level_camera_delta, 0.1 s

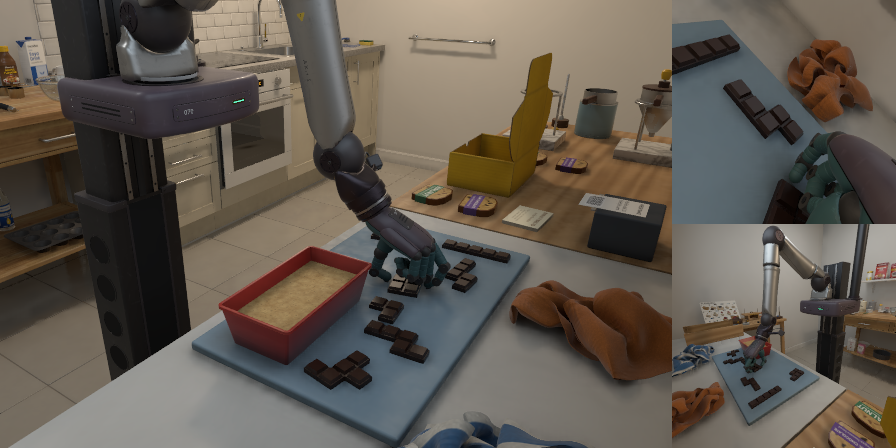R 119 436 752, 0 100 0, 95 0 -33, 33, tips 15 13 110, 15 80 110, 6 44 74, -10 40 66, -21 39 59. Base. Camera 450, 0 40 92, 100 -1 0

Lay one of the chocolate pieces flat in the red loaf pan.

R499503501500500500494t501504497i501495497m500500500r500501500l501500500 B500500500
